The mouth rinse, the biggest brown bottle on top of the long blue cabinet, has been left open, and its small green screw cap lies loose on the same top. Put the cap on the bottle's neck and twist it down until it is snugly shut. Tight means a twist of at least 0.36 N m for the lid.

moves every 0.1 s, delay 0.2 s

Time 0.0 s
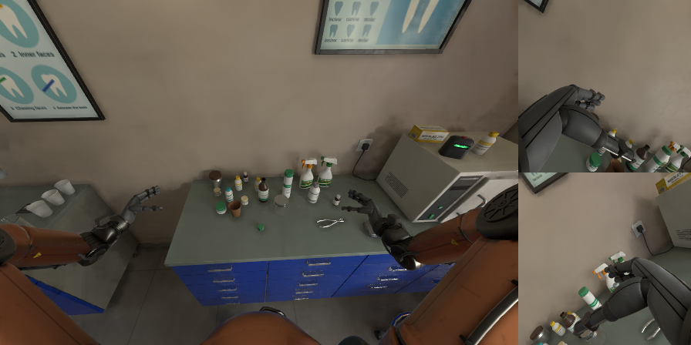C540 R580615348420512559560502580081t513490603i518589604m503590605r489590602e588543274 L409612350588507547546508412081t513510603i518411604m503411605r489410602e399552268

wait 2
Ri501500500r500491501
Rm501500500r500464495
Ri502500500m502500500r502447472
Rr502458456
Rr502482465
Rr501497483
Rr500499494
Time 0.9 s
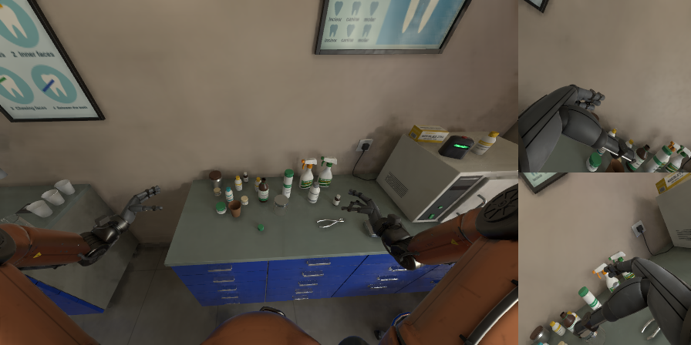C540 R580615348420512559560502580081t513490603i520589604m505590605r491536576e588543274 L409612350588507547546508412081t513510603i518411604m503411605r489410602e399552268

Rr500500495
R500502500 L500502500
R500508500e500509500 L500508500e500509500
R500516500e500517499 L500516500e500517499
R500523500e500522501 L500523500e500522500
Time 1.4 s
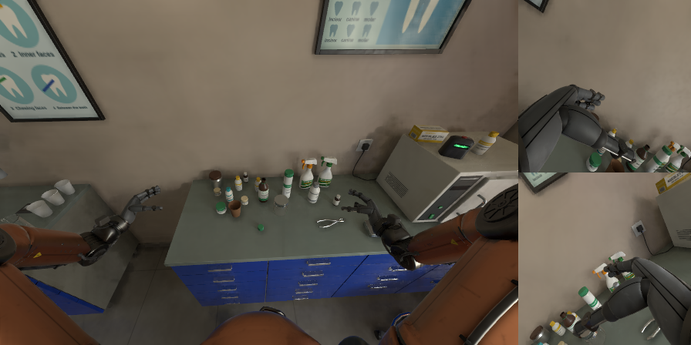C540 R580616348420512559560502580081t513489603i520589604m505590605r491534556e588543274 L409613350588507547546508412081t513510603i518411604m503411605r489410602e399552268

R500526499e502525504 L500526500e499524502
R500523500e501523502 L500523500e499522501
R500520500e500520500 L500520499e500520500
R500518499e500519499 L500518499e500519500
R500518499e500519499 L500518500e500519500
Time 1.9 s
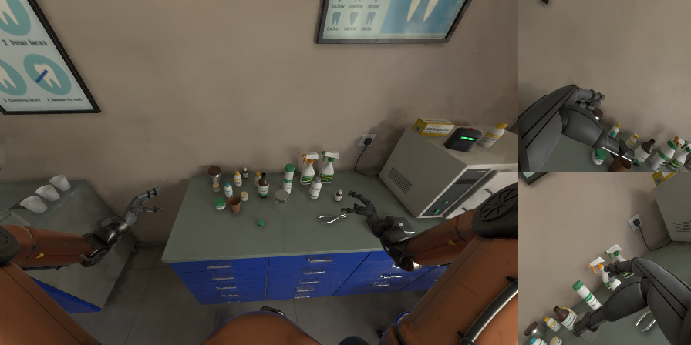C540 R580617348420512559560502580081t513489603i520589604m505590605r491534556e589546275 L409614350588507547546508412081t513510603i518411604m503411605r489410602e398555269

R500518500e499519499 L500518500e500519499
R500514500e497516496 L500514500e502516498
R500506500e498508496 L500506500
hold
hold
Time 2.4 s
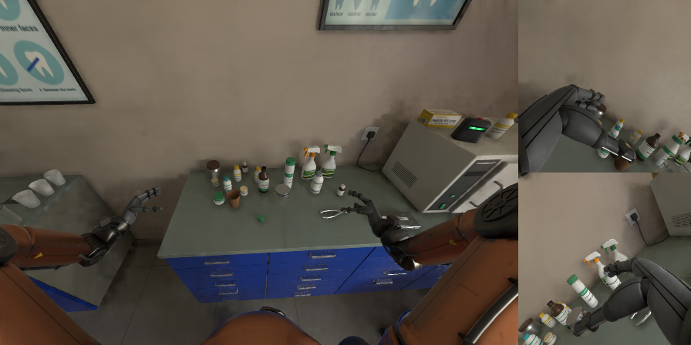C540 R580616348420512559560502580081t513489603i520589604m505590605r491534556e588543274 L409613350588507547546508412081t513510603i518411604m503411605r489410602e399553268

hold
hold
R493502502498498497500
R485505504495496494500 L500500499
R477507507492495491500
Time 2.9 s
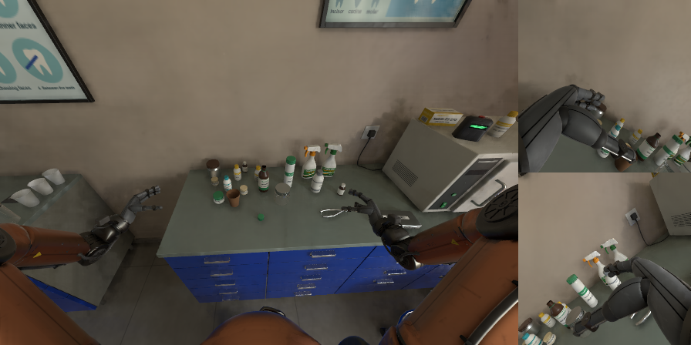C540 R580615348420512559560502580081t513489603i520589604m505590605r491534556e588543273 L409612350588507547546508412081t513510603i518411604m503411605r489410602e399552268

R470508510490493488500
R467509511489492487500
R467510510489491487500
R467510510489491487500
R468510511490490487500
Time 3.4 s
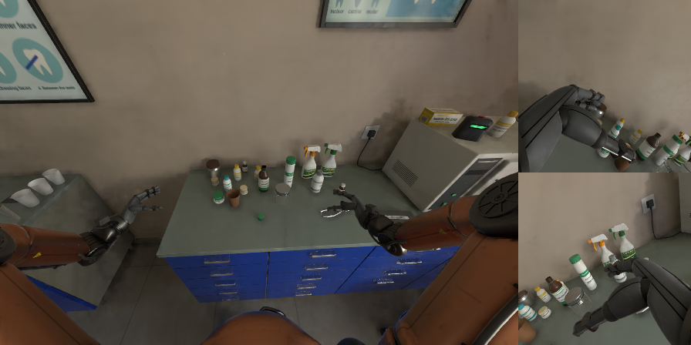C540 R567620352419535547552505586081t513489603i520589604m505590605r491534556e582539274 L409612350588507547546508412081t513510603i518411604m503411605r489410602e399552268

R467510511490490487500
R467510511491489488500t500501500i500499500m500499500
R467510511492488488500
R466511511492488487500t500502501i500497501m500498500
R466510511493488487500t500502501i500498501m500497500
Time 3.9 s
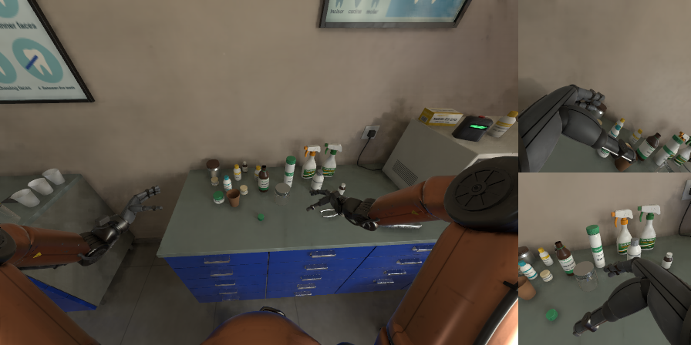C540 R549627358424560522536512592081t513490603i520588604m505589605r491534556e575537278 L409612350588507547546508412081t513510603i518411604m503411605r489410602e399552268

R466510511495487488500t500504501i500496501m500495500
R466510511497487488500t500509502i500495501m500498500
R467511511498487487500t500504501i500496500m500496500
R466511511499487487500
R465511510501486487500t500500499i500497499m500495500
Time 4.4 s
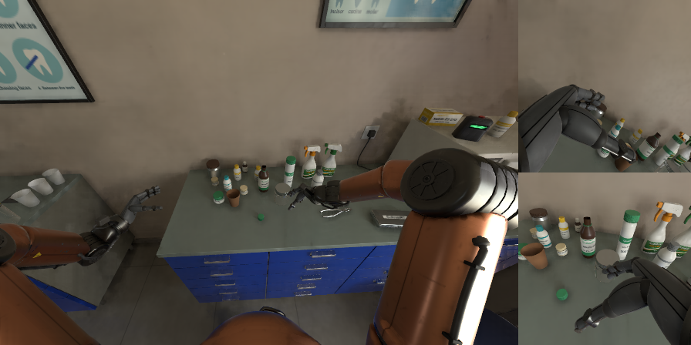C540 R531633363438578498517516597077t512494605i520583606m505585605r491534556e566540287 L409612350588507547546508412081t513510603i518411604m503411605r489410602e399552268

R466512509502486487500t500501499m500496500
R468514509503487487500t500502499i500496500m500495500
R469517508505488487500t500503500
R471520507507489486500t500504500i500496500
R475525506507489486500t501518500i500490500m500492499r500500498
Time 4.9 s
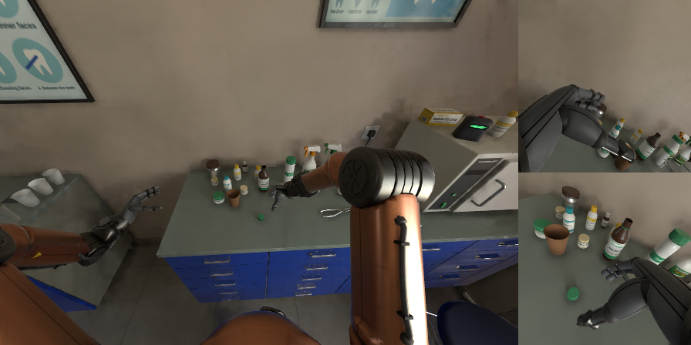C540 R513641369462591486495513599067t513498605i520578605m505579605r491534556e545543297 L409612350588507547546508412081t513510603i518411604m503411605r489410602e399552268

R480529504507489487500t500504500i500497500m500496500r501500500
R486530502508491487500t500503500i500498500r500500501
R492529501508492488500t499496500i500502500r500500501
R496524500506493491500
R499517500504496494500
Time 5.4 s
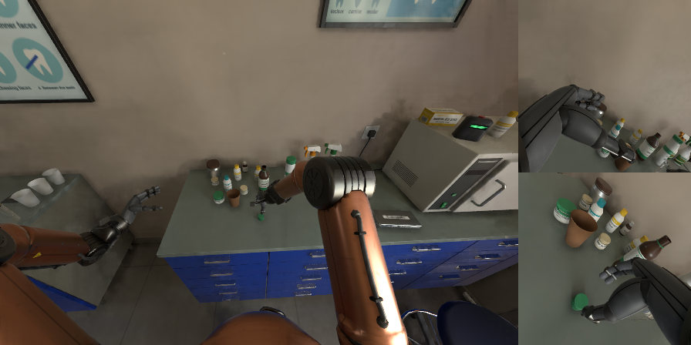C540 R501655372489599494477504597052t513508605i520571605m505573605r492534555e534552304 L409612350588507547546508412081t513510603i518411604m503411605r489410602e399552268

R500508499503498497500
hold
R500499500500500500500
hold
hold
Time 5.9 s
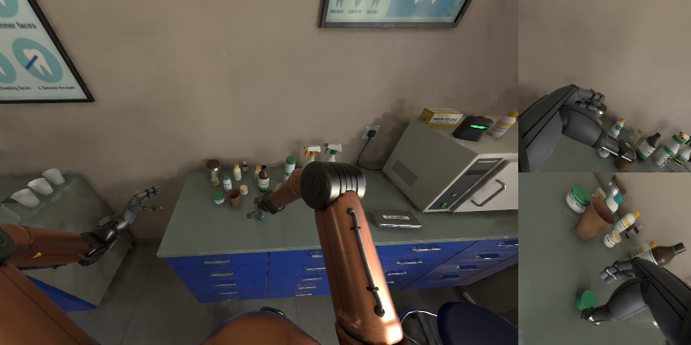C540 R500663372500600500470500595054t512506605i520572605m505573605r492534556e535558308 L409612350588507547546508412081t513510603i518411604m503411605r489410602e399552268

R503504499t500503500i500497500m500497500
R505510498i500495500m500495500
R504516498i500496500
R502518499t500503500i500495500m500495500
R501516499i500495500m500495500
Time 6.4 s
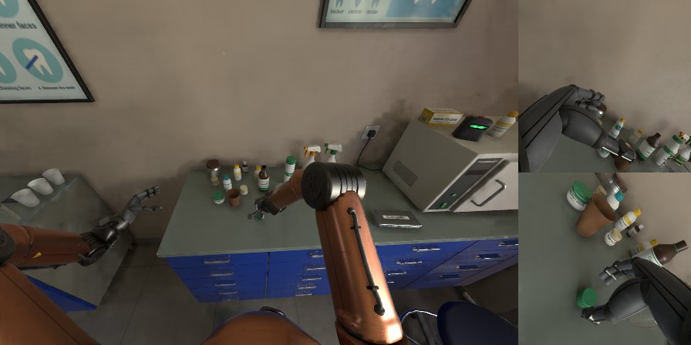C540 R502665372500600500470500595050t512508605i520570605m505570605r492534556e537559309 L409612350588507547546508412081t513510603i518411604m503411605r489410602e399552268

R501511500t500503500i500495500m500495500
R501506500t500503500i500495500m500495500
R500501500t500504500i500495500m500495500
Rt500504500i500495500m500495500
Rt500505500i500495500m500495500
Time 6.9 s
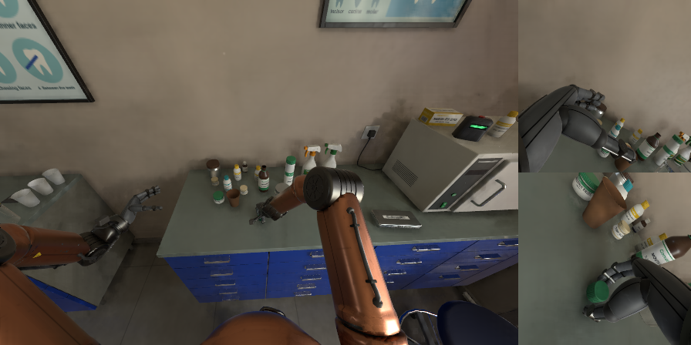C540 R502673372500600500470500595038t512512605i520562605m505563605r492534556e539565312 L409612350588507547546508412081t513510603i518411604m503411605r489410602e399552268

Rt500505500i500495500m500495500
Rt500506500i500495500m500495500
Rt500506500i500494500m500495500
Rt500505499i500498499m500499499
Rt501510497i499496498m500497498r500500498
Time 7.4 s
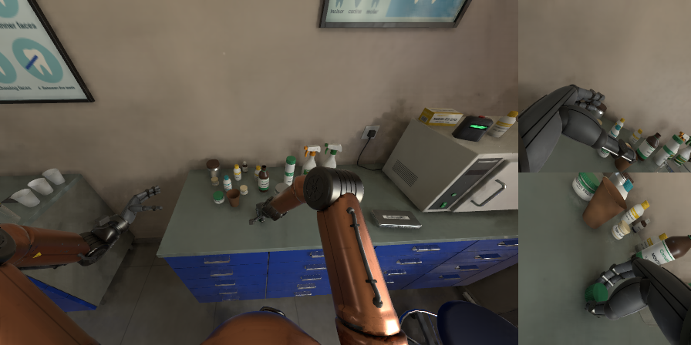C540 R502673372500600500470500595026t513517605i520555606m505556606r492534556e539565312 L409612350588507547546508412081t513510603i518411604m503411605r489410602e399552268

Rt501516496i499494498m500495497
R500499500i499493498m500493497r500500497 L501500500
R500493500500499500500t501515497i499492498 L506501504497502501500
R500485500500497500500r500500498 L513503509494504501500
R500478500500492500500m500493498r500500498 L521505516491506502500
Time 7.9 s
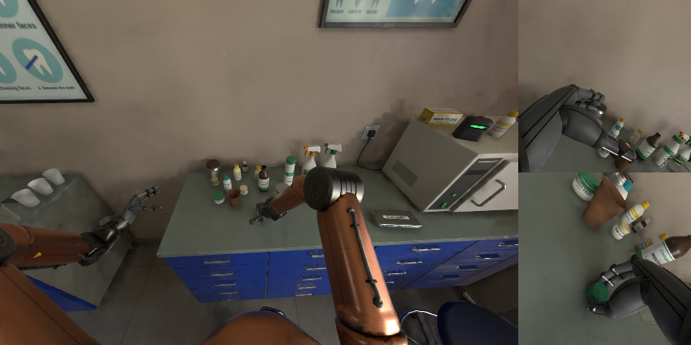C540 R502673372500600500470500595023t512519604i520555605m505555605r492534553e539565312 L409612350588507547546508412081t513510603i518411604m503411605r489410602e399552268

R501473499500487500500t502515496r500500498 L528507521487509503500
R502469500500484500500 L531507524486510503500
R503467501500483500500r500500498 L532508525485510504500
R505466502500482500500 L532509525485510504500
R508466502500482500500 L533508525485510505500
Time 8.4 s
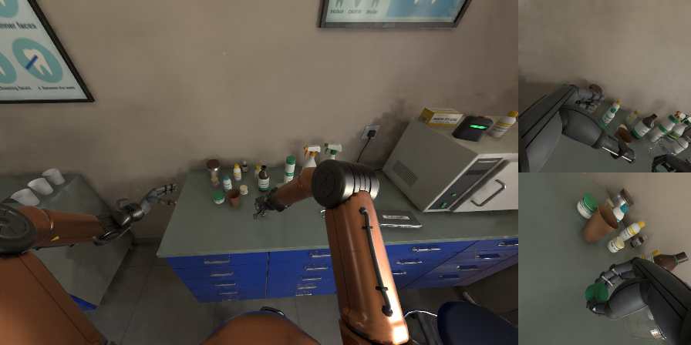C540 R502660372500600500454500589023t513519605i520555605m505555605r492534550e542557307 L421616358593518532534492406081t513510603i518411604m503411605r489410602e404551274

R512468504500482500500r500501498e512489491 L533508526486510506500
R516469505499482500500 L533508526486510506500
R519472506499482501500 L533508525487509507500
R522475507500482501500 L534508525488508510500
R525477508500482500500r500501499 L534508524493503512500
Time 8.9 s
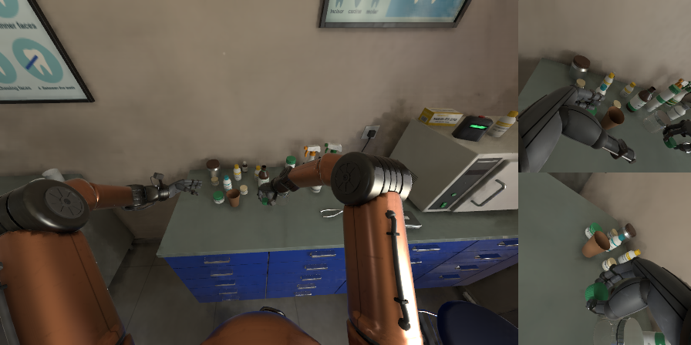C540 R508642373500600500426500568023t513519605i520555605m505555605r492535548e549549302 L440621372594532506517468407081t513510603i518411604m503411605r489410602e414554287

R527480509500482500500 L534507523499497513500
R527482509500482500500 L534507522504491512500
R527483508500482500500 L534507522508488510500
R525485507500484500500 L531508520509487508500
R522487507499486501500 L529508518509487506500t500499500i500501500m500501500r500501500e499506504
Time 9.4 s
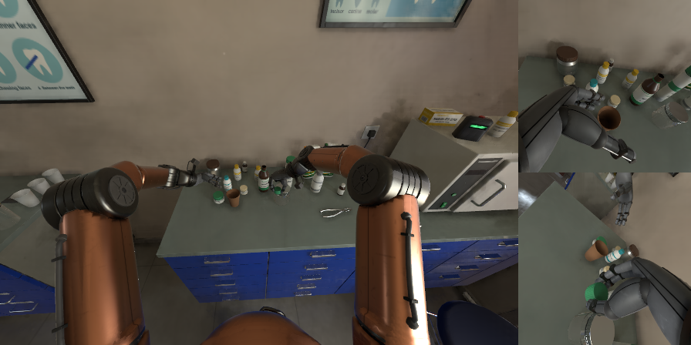C540 R521630378500600500408500539023t513519605i520555605m505555605r492536546e557553303 L458626385586552502524464410081t513510603i518411604m503410605r489410602e429554296

R516490505499490500500 L525510512505490505500t500496501i500502501e508506507
R509495503500494500500 L517508507503493504500t500490503i500506502m500504501e530497508
R505497501500497500500 L512502508504494502500t500501500i500499500m500501500e540494507
R505497501500498500500 L511500509505494502500i500498500e538496505
R504498501500498500500 L510502508504494502500
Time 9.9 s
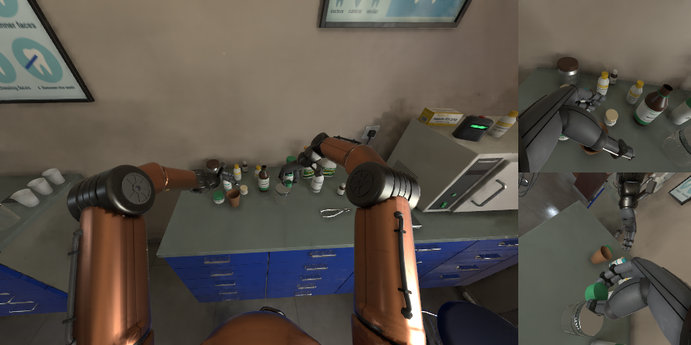C540 R532624381500600500401500517023t513519605i520555605m505555605r492536546e560560307 L473632394577559525545479413081t513506604i518413605m503412605r489411602e437555299

R503498501500497500500 L512504509504494502500t500501500i500499500r500501500
L519507514506491503500
L527511518509487505500i500502501r500502500
L528511519509487505500m500501500r500501500e583531501
L524510518508489503500m500501500r500501500e574539496
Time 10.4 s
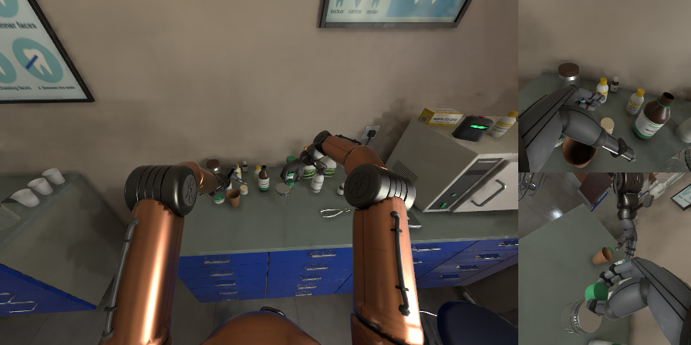C540 R534623382500600500401500512023t513519605i520555605m505555605r492536546e561562308 L480634400570559539556488418081t513509604i518412604m503412605r490412602e460556302

L522511518505493502500t500494501i500504501m500502500e554541497
L521514517t500498501i500501500m500501500r500501500e529536501
L516513514m500501500r500501500e513528504
L510510510t500502500m500501500e507521504
L505505505
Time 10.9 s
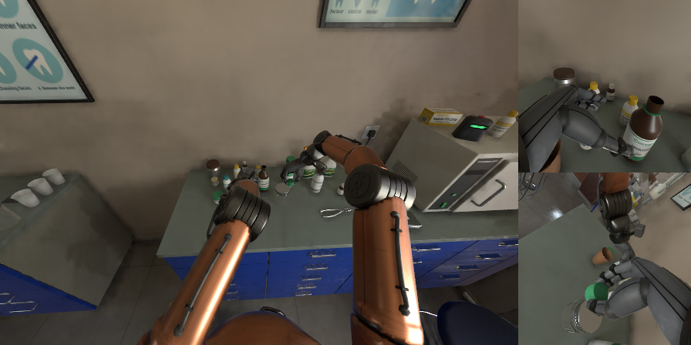C540 R534623382500600500401500513023t513519605i520555605m505555605r492536546e560562308 L493641410560558555568500427077t513505605i518416606m503414605r490413602e491574302

R500499499 L502502501
hold
hold
hold
Re504502500
